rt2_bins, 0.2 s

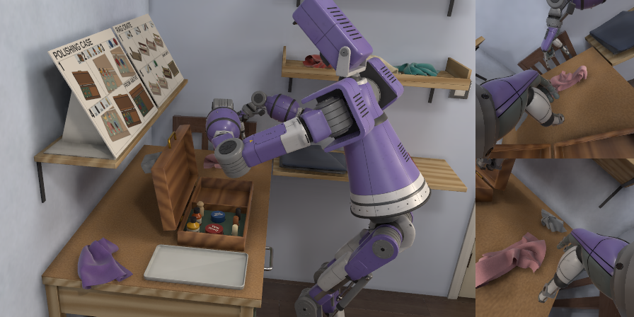R 627 -216 87, 7 6 -100, 77 63 9, 72, tips 15 -13 123, 15 105 124, 6 44 74, -10 40 66. L 524 28 152, 0 0 -100, -59 81 0, 35, tips 15 -22 125, 24 -72 126, 6 -72 125, -10 -40 66. Base. Camera -332 1453 826, 44 -80 -39, -86 -50 5

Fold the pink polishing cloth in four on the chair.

0 128 129 126 128 128 126 74 128 131 128 128 125 129 128 128 128 128 128 128 128 128 128 128 128 128 162 128 128 128 128 128 128 128 128 128 128 128 128 128 128 128
